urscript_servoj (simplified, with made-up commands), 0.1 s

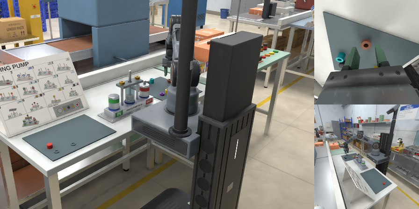R joints 46 56 69 0 55 16, 463 -411 58, 0 0 -100, -88 -47 0, 42. Torso joints 510. Base. Camera -704 1056 730, 59 -69 -43, -75 -66 4
servoj([0.7942, 0.9859, 1.2036, -0.0010, 0.9512, 0.2841])
rq_move(141)
set_torso([0.510])
set_base([0.000, 0.000, 0.0000])

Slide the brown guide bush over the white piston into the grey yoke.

servoj([0.7930, 0.9946, 1.2006, -0.0013, 0.9449, 0.2861])
set_base([0.000, 0.000, -0.0004])
